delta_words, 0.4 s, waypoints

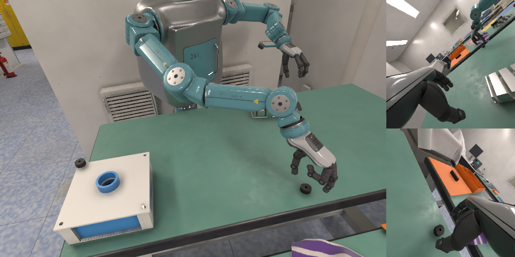R 269 450 379, 0 100 -1, 63 -1 -77, 43, tips 15 8 124, 15 89 125, 6 43 74. L 405 372 884, 14 94 -31, -37 34 87, 61, tips 15 -9 125, 21 -85 125, 4 -85 125. Base. Camera 503, -5 57 82, 100 8 0

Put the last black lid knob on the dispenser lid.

R right 1 down 19 cw 10 tipright 1 close 15t500509500i500486500m500500500 L open 1t500500500i500500500m500500500 B500500500
